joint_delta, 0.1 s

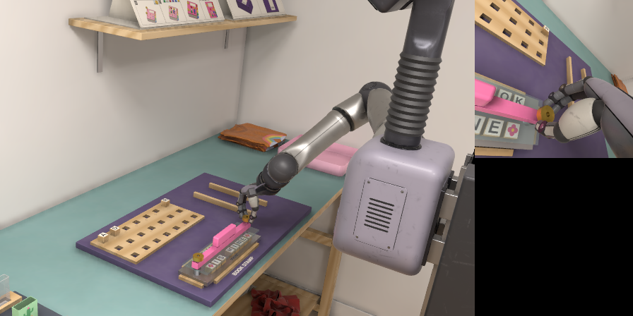R joints 119 65 30 130 36 64 -69, 426 -242 86, 0 0 -100, 88 -47 0, 19, tips 13 23 105, 20 56 106, 5 55 105, -8 34 55. Torso joints 810. Base. Camera -90 898 726, 41 -84 -36, -87 -48 11

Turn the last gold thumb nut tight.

R513519484505477469459497t500501499i499498499m500501499r500500500 B500500500
